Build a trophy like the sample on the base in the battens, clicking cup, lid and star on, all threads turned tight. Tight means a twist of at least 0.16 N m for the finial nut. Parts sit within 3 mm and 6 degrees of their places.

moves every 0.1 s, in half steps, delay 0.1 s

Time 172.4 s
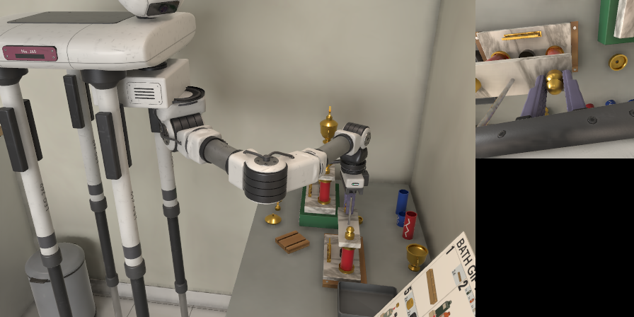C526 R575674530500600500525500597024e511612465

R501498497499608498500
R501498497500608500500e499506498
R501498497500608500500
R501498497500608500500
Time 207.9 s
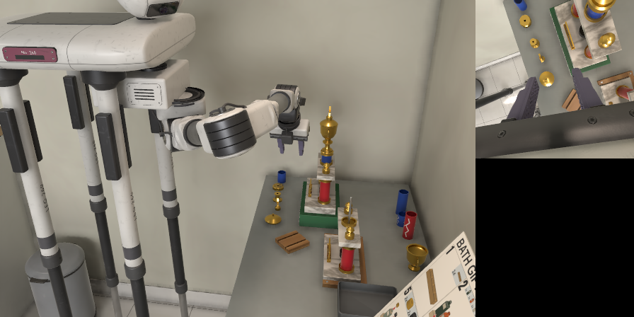C526 R536644570513590541595500470048e496582462

R482508604501506502500e613508580
R492508606500506500500e610510594
R499508607502506499500e602516604
R505508607502506499500e586504609
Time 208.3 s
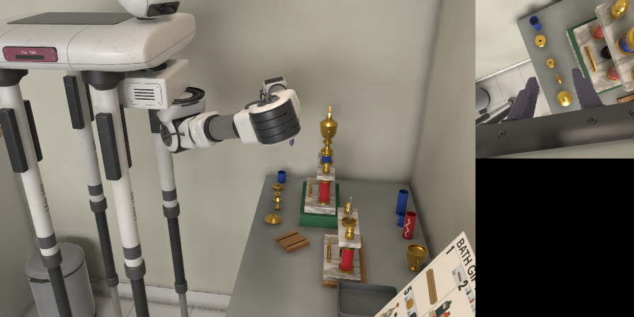C526 R532647596515590541594500465048e526584485

R510508604500506500500
R513510606500506500500
R513512606502506499500
R513522601502506499497
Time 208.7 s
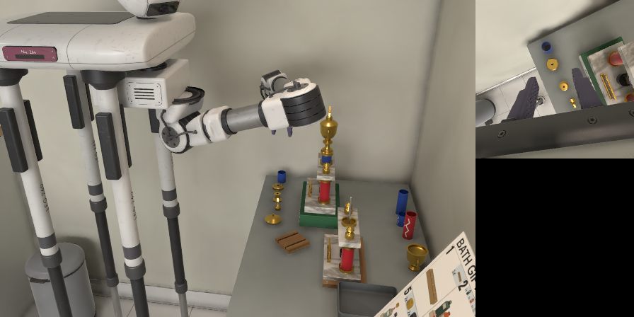C526 R534649620516590540592500461048e539583511

R514540592
R512564578500504500500
R509584557
R508596534501502497500
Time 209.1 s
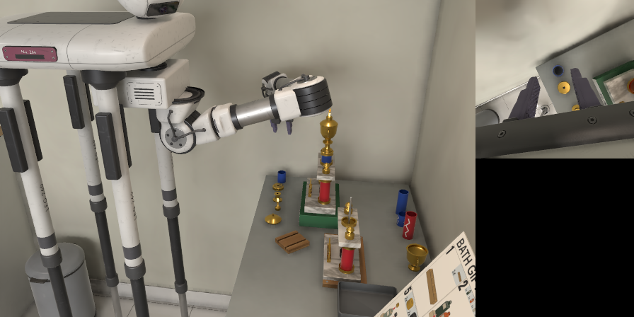C526 R536660639517590539591500458045e545589531

R506604513
R503606501
R503602497
R501582497
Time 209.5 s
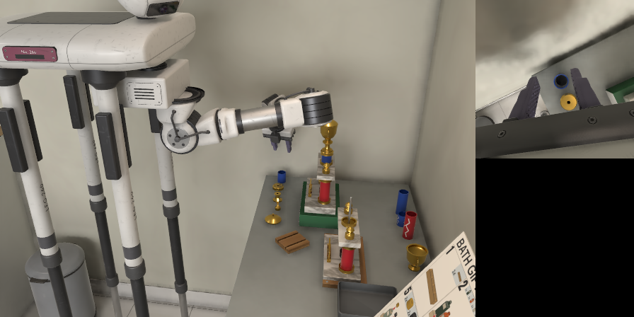C526 R537679642519590539591500458045e548599535

R501554497
R502528499e501512506
hold
hold
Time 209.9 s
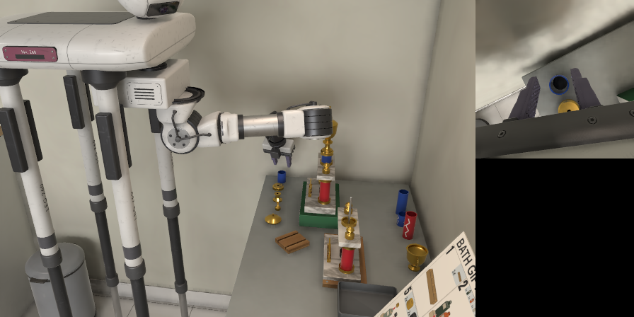C526 R537693642519590540591500458045e548607537

hold
R498520494501500502500
R495538489
R499544492
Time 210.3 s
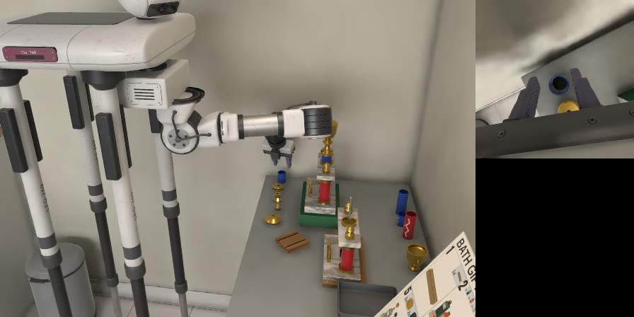C526 R536696641518590540591500458045e549610536

R500542496
R500534500
R500526500
R500514500
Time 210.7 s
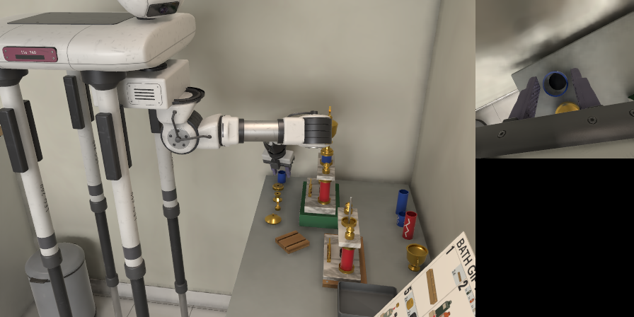C526 R536703640518590540591501458045e549615536

hold
hold
R500500500500500500482
hold
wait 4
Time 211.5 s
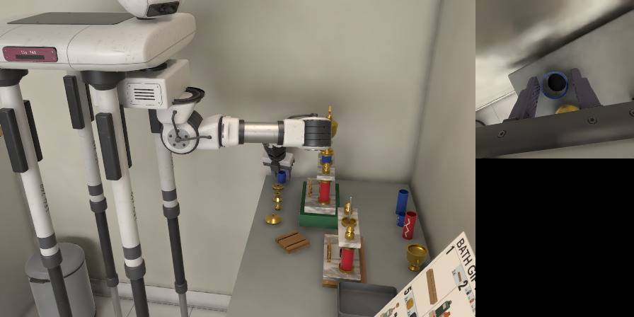C526 R536705640518590540591500458045e549616537

hold
hold
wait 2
R500494500500500500495
R500474500
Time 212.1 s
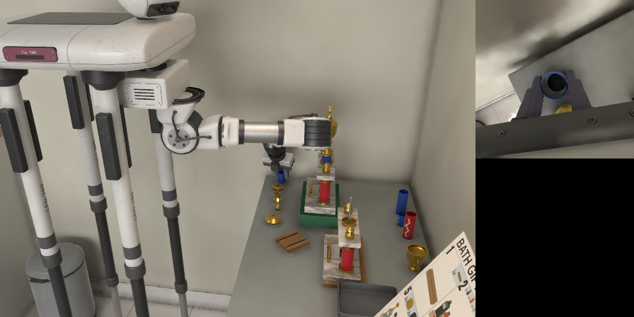C526 R536705640518590540591500458032e549616537

R499448498
R500420496e499438487
R500402496e495424485
R499394494e492424477
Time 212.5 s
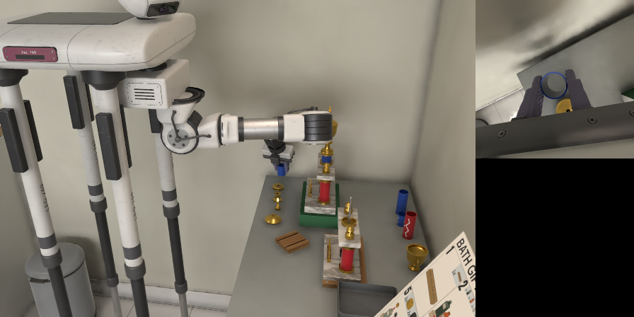C526 R536691640518590540591500458032e548604534

R500394489
R499394483
R497396477
R496396471
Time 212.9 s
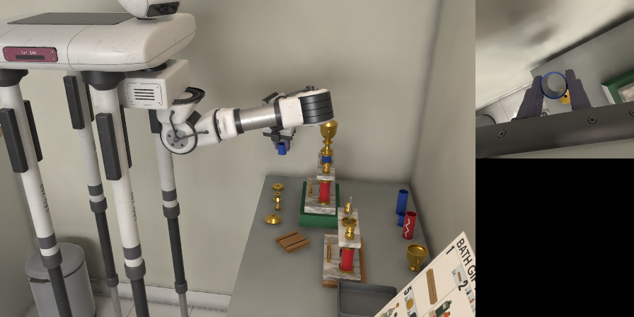C526 R536671637518590540591500458032e546593529

R496400465e480464450
R495406452e484490437
R495416439
R493430423
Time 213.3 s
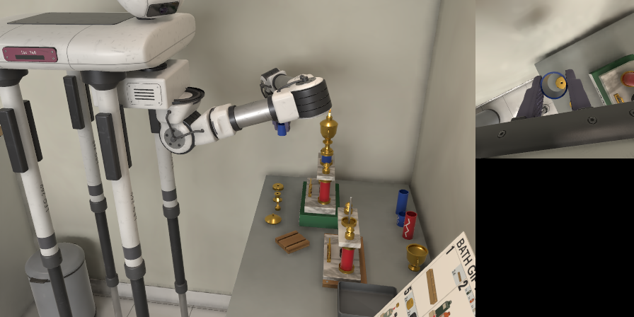C526 R535646627518590540591500458032e540584513

R490446413
R491468414
R492488421
R492500427
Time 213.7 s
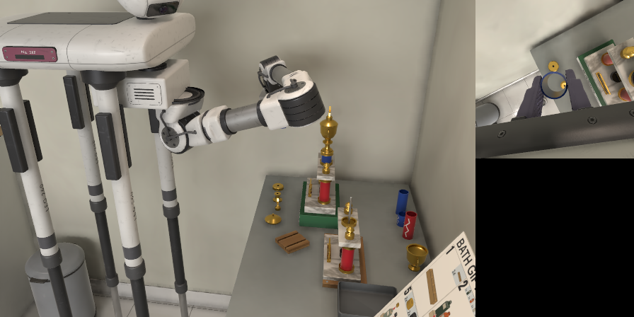C526 R533636611519590540591500458032e533582498

R495504428
R498506416
R503508401
R508508394e408536405
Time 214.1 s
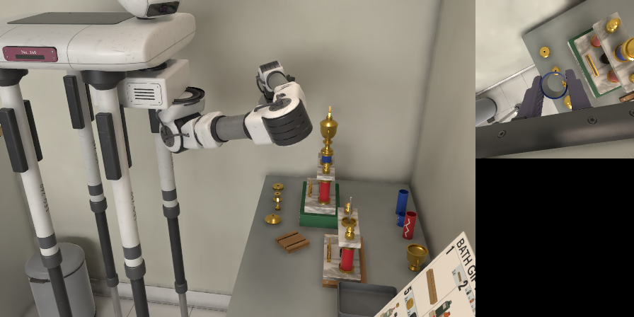C526 R532637591518590540591500458032e518590474

R517508393
R526508395
R534508398
R542508401498502501500
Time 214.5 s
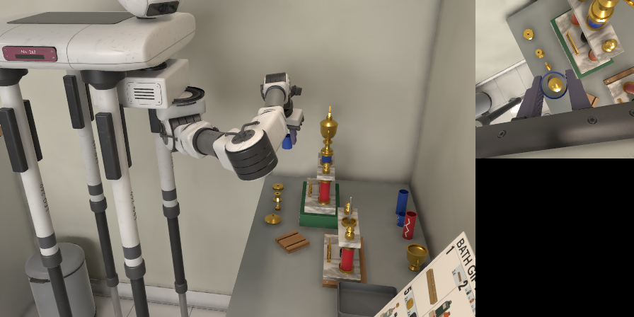C526 R536638568518590541591500458032e496600457

R547506403
R555506406
R561508410
R567508414
